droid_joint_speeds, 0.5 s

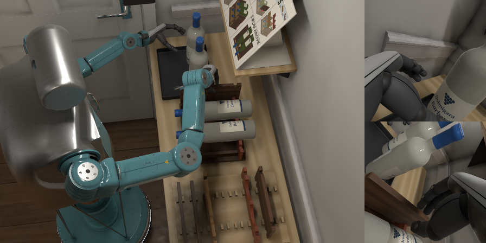R joints 73 6 -76 75 42 -61 7, 573 56 217, 30 -19 -94, 55 83 1, 22, tips 15 28 124, 23 65 125, 6 66 125. L joints 5 13 16 87 46 -25 39, 556 369 121, 72 -56 -41, -62 -79 0, 87, tips 15 4 124, 21 -98 126, 4 -98 125. Torso joints 395. Base. Camera 130 -742 1671, 17 43 -89, 93 -37 0

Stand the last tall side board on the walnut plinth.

[-0.07, 0.31, 0.07, 0.41, -0.32, -0.43, 0.62, 0.77, 0.000, 0.000, 0.000, 0.000, 0.000, 0.000, 0.000, 0.000, 0.000, 0.00, 0.00, 0.00, 0.00, 0.00, 0.00, 0.00, 0.09, 0.000, 0.000, 0.000, 0.000, 0.000, 0.000, 0.000, 0.000, 0.000, 0.000, 0.000, 0.000, 0.000]
